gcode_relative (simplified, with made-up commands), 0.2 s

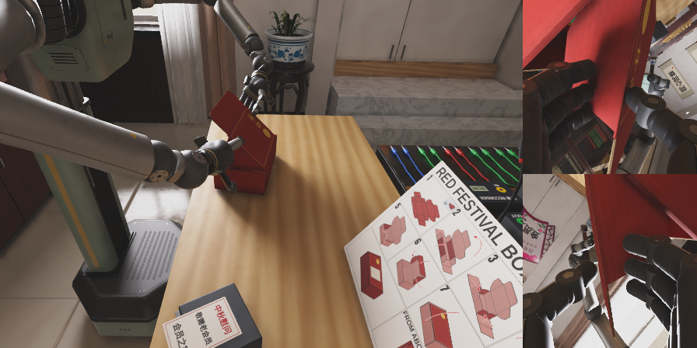R 449 -199 164, 28 90 -34, -75 -2 -66, 22, tips 0 -20 144, 23 20 146, 0 20 146, -23 21 146. L 495 50 156, -17 -88 -45, 65 -44 62, 26, tips 0 22 145, 23 -20 146, 0 -22 147, -23 -21 146. Base. Camera 517 -899 586, 2 81 -58, 100 0 3

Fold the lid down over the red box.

T1 G91 G1 X7.9 Y-20.8 Z-1.3 A-0.1 B4.6 C-2.4 S29.4
T1 M100 (thumb) 0.0 -4.4 0.5
T1 M100 (index) 0.0 4.3 0.5
T1 M100 (middle) 0.0 3.4 -0.1
T1 M100 (ring) 0.0 4.0 0.4
T2 G91 G1 X0.4 Y0.2 Z-1.3 A6.8 B-0.4 C-4.2 S25.9
T2 M100 (thumb) 0.0 1.0 0.4
T2 M100 (middle) 0.0 -1.1 0.0
T2 M100 (ring) 0.0 -1.5 -0.4
